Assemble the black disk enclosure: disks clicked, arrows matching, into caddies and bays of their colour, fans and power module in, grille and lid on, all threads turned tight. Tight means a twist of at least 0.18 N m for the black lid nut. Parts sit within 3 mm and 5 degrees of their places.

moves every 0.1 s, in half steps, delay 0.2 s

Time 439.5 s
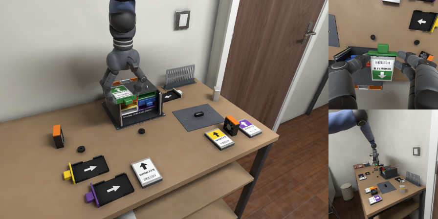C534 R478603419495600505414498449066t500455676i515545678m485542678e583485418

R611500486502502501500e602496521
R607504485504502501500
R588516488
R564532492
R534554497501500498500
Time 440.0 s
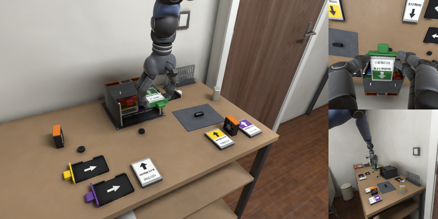C534 R504606416494600508413498450066t500455676i515545678m485542678e610485423

R510566501e499540510
R496552507
R491524512
R494504509
hold
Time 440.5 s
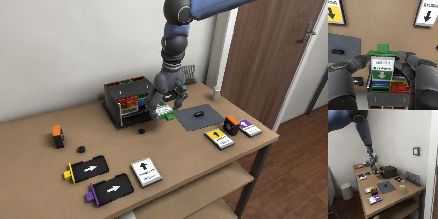C534 R506618418495600507413499450066t500455676i515545678m485542678e611492425

hold
hold
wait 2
R497496497
R497494497
R497494497
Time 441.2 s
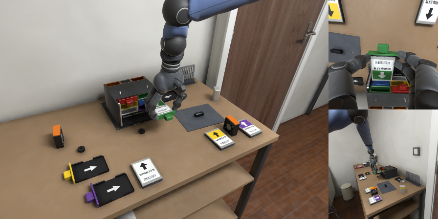C534 R506618419495600507413499450066t500455676i515545678m485542678e611492425

hold
hold
hold
R497496505504502501500
R490498516504504501500
R479498534504504499500
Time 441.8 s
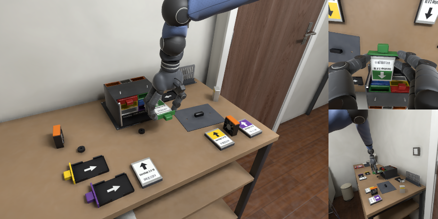C534 R505618419494600508413499450066t500455676i515545678m485542678e610492425

R471498546504502499500
R471496548504502499500e472502497
R474496543e476502498
R478494537e478506498
R479496534e482508499
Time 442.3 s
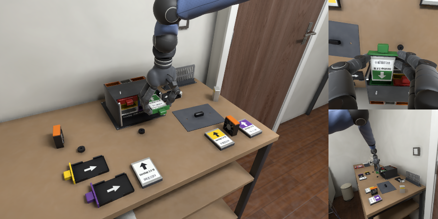C534 R498619432496599510412501453066t500455676i515545678m485542678e604493424

R482496528e486506498
R486496521
R493496511
hold
hold
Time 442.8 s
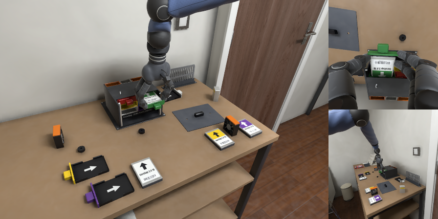C534 R495619438496599511412501453066t500455676i515545678m485542678e600494424

hold
R499498498t500519497i500484498m500486498
Rt500499500i500499500m500499500
Rt500499500i500501500m500501500
Rt500498500i500503500m500503500
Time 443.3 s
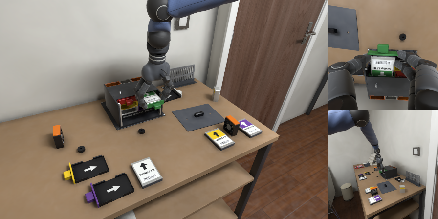C534 R495619438495599511412501453069t500453676i515546678m485543678e600494424

Rt500498500i500504500m500504500
Rt500493500i500508500m500510500
Rt500492500m500510500
Ri500504500
hold
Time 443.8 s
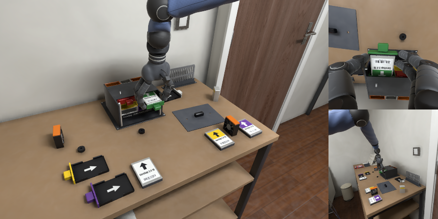C534 R495619438495599511412501453083t500447676i515554678m485551678e601494424

hold
R503496488
R510498478498500499500
R522498458495500497500
R535500437491500495500
R543500433491500495500e524500504
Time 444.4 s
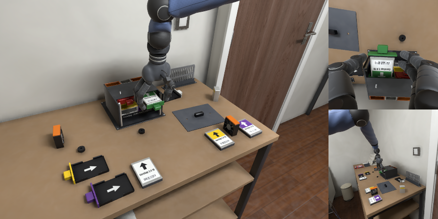C534 R497619434496599509412501453088t500444676i515555678m485554678e602494424

R542502445491498495500
R543504472493498496500
R552510506495498497500
R555510527494498498500
R545510533496498499500
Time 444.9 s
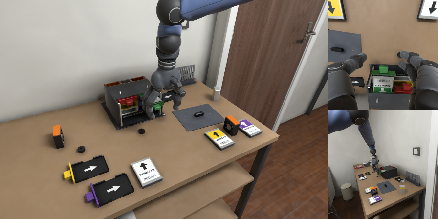C534 R509620424499600503413501451088t500444676i515555678m485554678e611494426

R522504533500498500500e522504502
R497498534505498503500e506498500
R477494539511498505500
R471494548516500509500
R467496555520502511500
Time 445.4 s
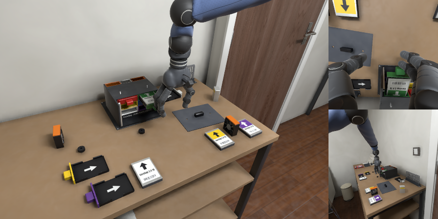C534 R513622434497600505414500449088t500444676i515555678m485554678e616495426

R469498554518502511500
R474498543514500508500
R479496532e490500499
R484496523
R486496521
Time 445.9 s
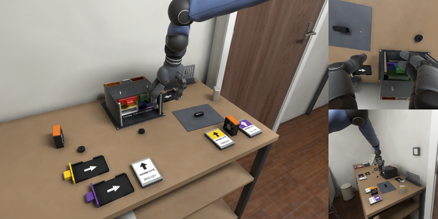C534 R506622447490598517414500450088t500444676i515555678m485554678e615496426

R489496518
R490496516m500501501
hold
hold
hold
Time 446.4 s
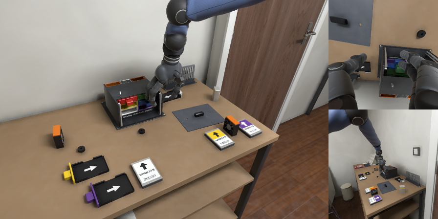C534 R505622449490598516415500447088t500444676i515555678m485554678e614496426

R499496498t500492500i500508500m500510501
R509494482t500484500i500516500m500521500
R523486454t500475501i500523500m500530499
R535474433t500476500i500521500m500532497e533484499
R534466443t500486500i500516499m500516499
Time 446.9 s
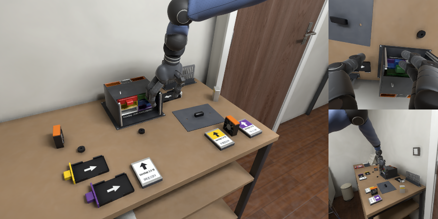C534 R506622447489598517415500448111t500433677i515565679m485567679e617495426

R528466464t500493499m500503500
R543476485497502497500
R568484495495500497500t500499500
R594490498493500496500i500501500e588498497
R607494495492500498500e597502493
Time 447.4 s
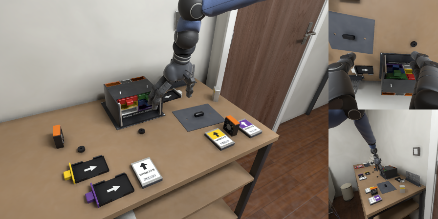C534 R519615437491598516413500450151t500413676i515585678m485587678e629491425

R611496496492500498500e604502489
R611498496493500496500
R609498496493500496500
R609500496493500496500
R610498498495500497500e598514474
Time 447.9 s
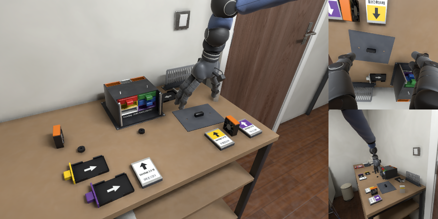C534 R545614437492599511414498450151t500413677i515586678m485586678e656492422

R611496496495500495500e597508470
R609496496493500496500e598512466
R609498496493500496500e597520464
R611496496493500496500e591518460
R609500496493500494500
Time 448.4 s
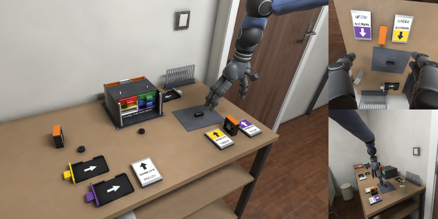C534 R577614436494600505414497450151t500413677i515586678m485586678e683495413

R600508498493500494500
R585524498495502497500
R561548498497502497500
R536566497e514526495
R515560498e499520504
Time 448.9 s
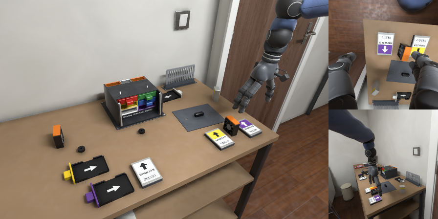C534 R602620436497600499413497450151t500413677i515586678m485586678e702502404

R502542499
R499520496
hold
hold
hold
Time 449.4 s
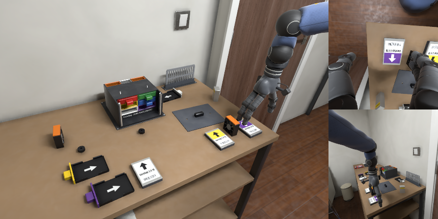C534 R604630436498600499413497450151t500413677i515586678m485586678e702505405

R498508499
R500520500501498498500
R501538498
R501548498e496538507
R501542498e501540504
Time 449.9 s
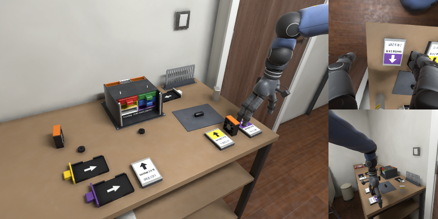C534 R604635436498600499414498450151t500413677i515586678m485586678e700507406

R501528498
R499512498
hold
hold
hold
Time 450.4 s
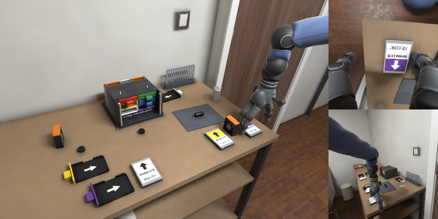C534 R604642436498600499414498450151t500413677i515586678m485586678e699512407

hold
hold
R501496498
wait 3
Rt500508500i500491500m500491500
R501498496501500498500t500512500i500487500m500487500
Rt500511500i500488500m500488500
Rt500507500i500504500m500504500
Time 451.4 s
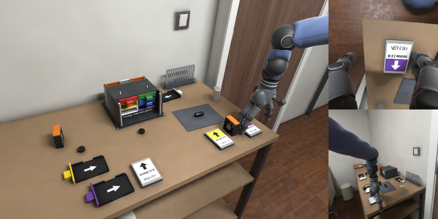C534 R604642436498600499414498450141t500418677i515581678m485581678e700512407

R499496498t500505500i500508500
Rt500504500
Rt500506499
Rt500507499
Rt500506500
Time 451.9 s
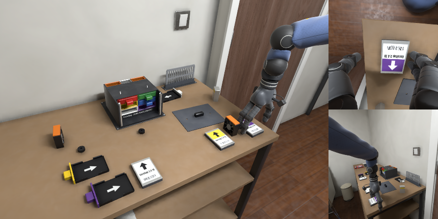C534 R604642436499600499414499450130t500430677i515582678m485583678e699512407

Rt500503500
hold
Rt500494500
hold
Rt500493500
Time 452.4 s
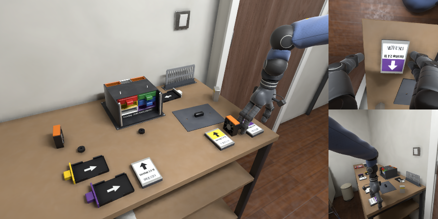C534 R604642436499600499414499450125t500435677i515582678m485583678e699512407

Rt500503501i500492502m500492502
Rt500498500i500496500m500496500
Rt500499500i500495500m500496500
Ri500497499m500497499
Rt500498500i500496500m500496500
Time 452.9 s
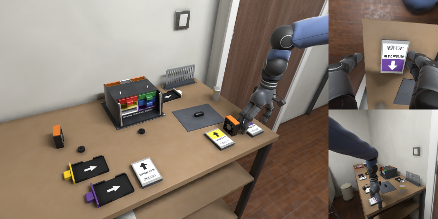C534 R604642436499600499414499450124t500429677i515575678m485576678e699512407

Rt500499500i500496500m500496500
Rt500501500i500495500m500495500
hold
Ri500501500m500495500
Rt500501500i500502500m500495500
Rt500502500m500499500
Rm500501500
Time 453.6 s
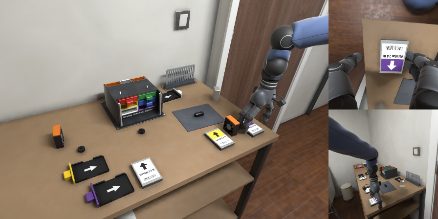C534 R604642436499600499414499450119t500430677i515572678m485570678e699512407

Rt500503500
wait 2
Rt500501500
Rt500501500
hold
Rt500508501i500491501m500491501
Rt500524500i500479502m500479501
Rt500500499i500496500m500501500
Rt500493499i500498499m500506499
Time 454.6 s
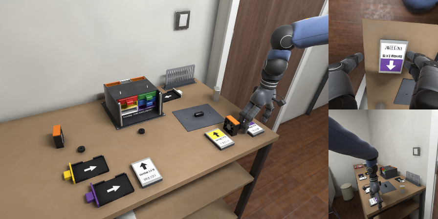C534 R604642436499600499414499450108t500438677i515568679m485567678e699512407

Rt500485499i500499498
Ri500498499
Ri500496500
Ri500495500
Ri500495500
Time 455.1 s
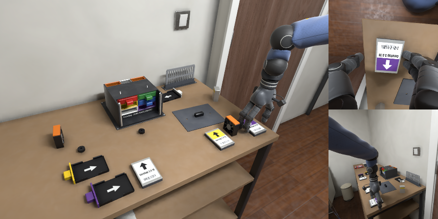C534 R604642436499600499414499450109t500432677i515559678m485569678e699512407

Rt500505500i500498500m500497500
Rt500521500i500488500m500485501
Rt500536497i500477498m500473500
Rt500539494i500471496m500470499
Rt500526495i500479497m500479499
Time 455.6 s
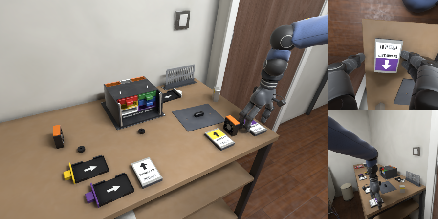C534 R604642436499600499414499450068t500457676i515545678m485550678e699512407

Rt500535489i500464492m500472494
Ri500463492
Rt500536488i500463491m500472493
Rm500473494
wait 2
R501480498
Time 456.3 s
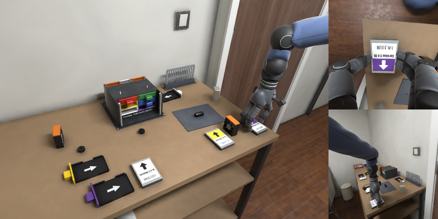C534 R604642436499600499414499450063t500458676i515543678m485545678e699512407

R501460498
R499430498
R495408495500498500500
R485410488500488500500e504468493
R472426482500476500500e487468503
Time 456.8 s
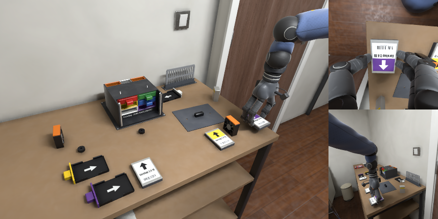C534 R604627436499600500414499449063t500458676i515543678m485545678e702509405

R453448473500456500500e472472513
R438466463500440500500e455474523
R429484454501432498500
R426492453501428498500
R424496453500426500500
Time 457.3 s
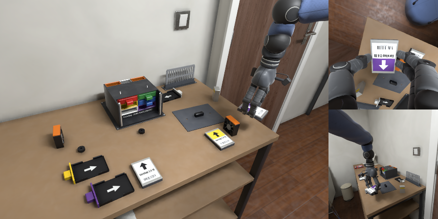C534 R592618429499600499442499419063t500458676i515543678m485545678e693500409

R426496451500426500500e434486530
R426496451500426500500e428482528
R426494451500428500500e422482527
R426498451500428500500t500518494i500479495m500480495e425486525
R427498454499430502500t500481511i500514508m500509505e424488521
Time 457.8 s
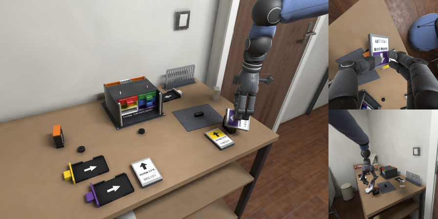C534 R572618417501600499506499400001t500492665i515511670m485520673e673495418

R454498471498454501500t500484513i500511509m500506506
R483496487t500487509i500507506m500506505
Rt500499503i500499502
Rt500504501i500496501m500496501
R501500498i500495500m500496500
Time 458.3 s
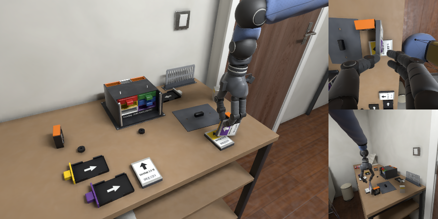C534 R562618411501600498539498408016t500481676i515516678m485521678e662493421

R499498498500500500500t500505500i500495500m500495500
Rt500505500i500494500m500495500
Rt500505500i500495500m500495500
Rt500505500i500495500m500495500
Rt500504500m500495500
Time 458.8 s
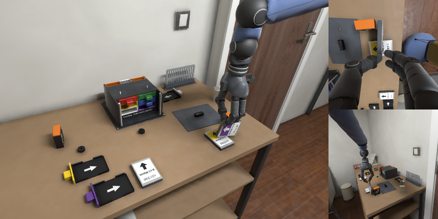C534 R562618411500600498539498408001t500489676i515509678m485515678e662493421

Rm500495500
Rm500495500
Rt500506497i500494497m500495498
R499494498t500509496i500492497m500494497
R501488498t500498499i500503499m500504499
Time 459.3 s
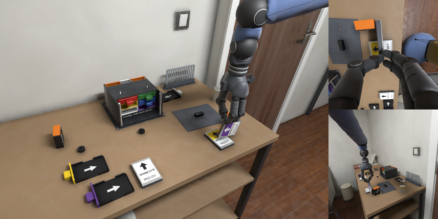C534 R562618411500600498539498408000t500493676i515506678m485508677e662493421

R506484502499498504500t500481501i500519501m500518501
R516490510497494510500t500475501i500520500m500522501
R528496520495492517500t500477501i500523500m500520501
R538502527492488523500i500514500
R542504530491488525500
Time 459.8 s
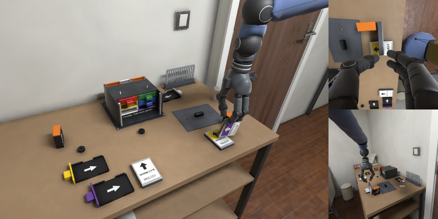C534 R565616413494600496542499409032t500471676i515524678m485527678e673495418

R538506529492488523500
R529506522493490519500m500501500e573532466
R516510510495494511500e541518480
R505512503
hold
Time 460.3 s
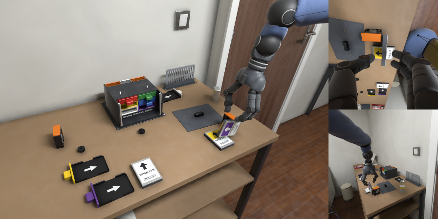C534 R573619420477597487551501414044t500466677i515532678m485532678e694503409

hold
hold
hold
R499504498499500502500t500502500i500499500m500498500
R499514498497500503500t500505500i500495500m500495500
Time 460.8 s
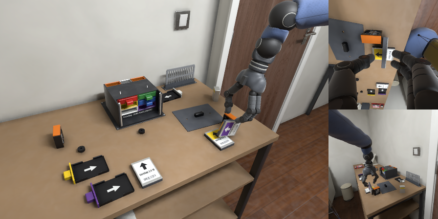C534 R574620420477597488550501414044t500466677i515532678m485532678e695504409

R497528495497500505500
R497534495497500505500t500505500i500495500m500495500
R500532494497500505500t500505500i500495500m500495500
R499520496497500505500t500505500i500495500m500495500
R499508496t500505500i500495500m500495500
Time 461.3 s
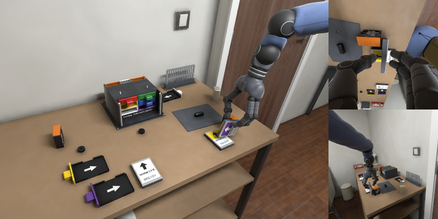C534 R573627419474595484551500414031t500473676i515526678m485526678e696509409

Rt500505500i500495500m500495500
Rt500505500i500495500m500495500
Rt500505500i500495500m500495500
Rt500505500i500495500m500495500
Rt500505500i500495500m500495500
